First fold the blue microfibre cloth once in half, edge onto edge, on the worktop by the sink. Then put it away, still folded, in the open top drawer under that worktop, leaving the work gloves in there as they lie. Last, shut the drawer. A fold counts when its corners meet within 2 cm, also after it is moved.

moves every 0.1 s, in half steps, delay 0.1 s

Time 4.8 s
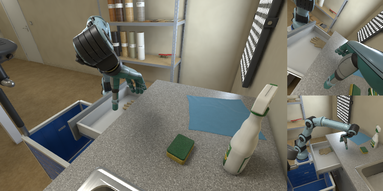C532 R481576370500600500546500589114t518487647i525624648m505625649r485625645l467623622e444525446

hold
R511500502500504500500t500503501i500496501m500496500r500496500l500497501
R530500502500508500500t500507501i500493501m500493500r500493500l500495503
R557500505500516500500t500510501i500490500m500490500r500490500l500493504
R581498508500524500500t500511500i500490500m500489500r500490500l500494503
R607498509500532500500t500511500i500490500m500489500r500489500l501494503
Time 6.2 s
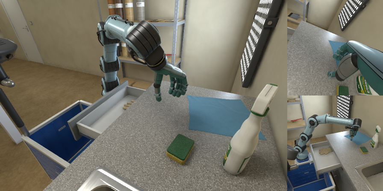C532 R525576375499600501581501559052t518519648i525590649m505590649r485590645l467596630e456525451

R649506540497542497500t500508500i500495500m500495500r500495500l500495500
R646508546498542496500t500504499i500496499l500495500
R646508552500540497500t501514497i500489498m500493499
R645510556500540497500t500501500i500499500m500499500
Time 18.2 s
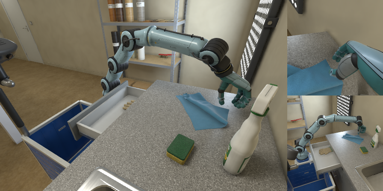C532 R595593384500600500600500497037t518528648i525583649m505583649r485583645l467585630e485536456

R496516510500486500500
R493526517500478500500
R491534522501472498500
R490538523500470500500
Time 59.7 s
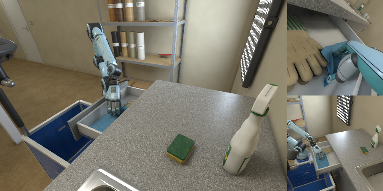C532 R452644443500600498501498400092t519500647i525607649m505612648r485607645l467609629e402533556

R496504510t500488498m500500501l500505498
R498504509t500494499
R499504510t499508502i500498500r500498500l500499501
R499504510t499517503i500495500m500497500r500494500l500495502
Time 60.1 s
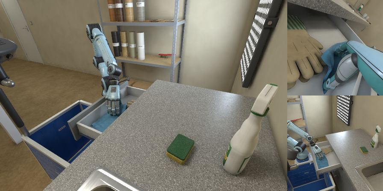C532 R452644444500600497500497400109t519487646i525613649m505614649r485614645l467615627e400535558

R499504510t500524504i500492501m500496500
R499506510t500525503i500492501m500495500
R498506509t501517501r500497500l500498501
R496508510t501508500i500499500
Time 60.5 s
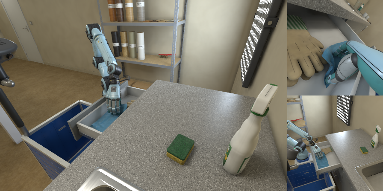C532 R453643445500600498501498400087t517503649i525605650m505610649r485609645l467610628e399535559

R496508510t501502500r500497500l500497501
R496508510t501501500i500501499m500498500r500496500l500496501
R498508509t501499500
R496506507t501497499r500497500l500498500
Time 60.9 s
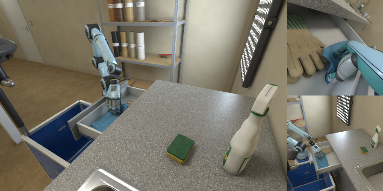C532 R452643447500600499500499400080t517508649i525605650m505608649r485604645l467606630e398535559

R498502506t500497500m500498500r500497500l500498500
R497484503i500499500m500498500r500497500l500497500e483518517
R499464502t500499500m500498500r500497500e479524527
R498438499e478520534
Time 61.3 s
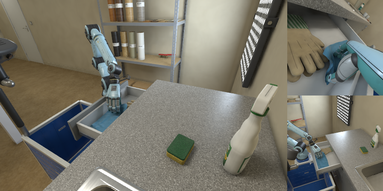C532 R452643447500600499500499400081t517506649i525604649m505606649r485601645l467603630e396536560

R498420496t500495499i500506500m500504500r500510500l500510498
R495412490500506500500t500491500i500510500m500508500r500515500l500513497
R493406481502514501500l500510497
R487398467503526500500
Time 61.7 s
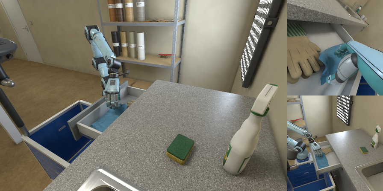C532 R452631447500600497499497400094t517500648i525612650m505611649r485612645l467613627e393538565

R482394454506536500500r500501500
R474406453506544500500
R470422455503548500500
R466440462502550501500
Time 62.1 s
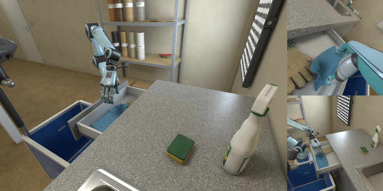C532 R449616441501600500481500402099t517497648i525614649m505613649r485614645l467614627e396534563

R465450464499550502500
R465458470500546503500
R468466472500540503500
R474474478502532501500
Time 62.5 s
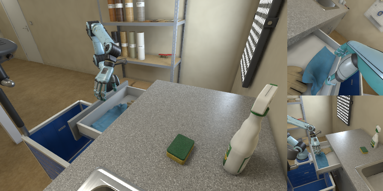C532 R444608435500600500456500410099t517497648i525614649m505613649r485614645l467614627e401530559

R480480483500524500500
hold
R494492495499508502500
hold
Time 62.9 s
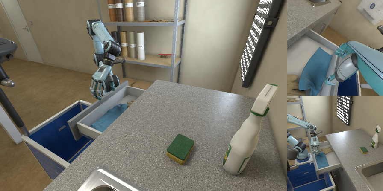C532 R441605433501600500445500416099t517497648i525614649m505613649r485614645l467614627e404528555

hold
R500500500
hold
R497500500i500499500m500498500r500499500l500499501
R482500505500502500500t500503500i500496500m500495500r500495500l500496502
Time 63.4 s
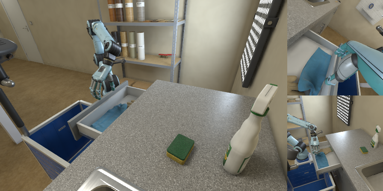C532 R441605433500600500444500417099t517497648i525614649m505613649r485614645l467614627e404527555

R463498512500506500500
R433494521500510500500i500496500m500495500r500495500l500499501
R411492528500512500500t500503500i500496500m500495500r500495500l500497501
R389494535500516500500i500496500m500495500r500495500l500496501
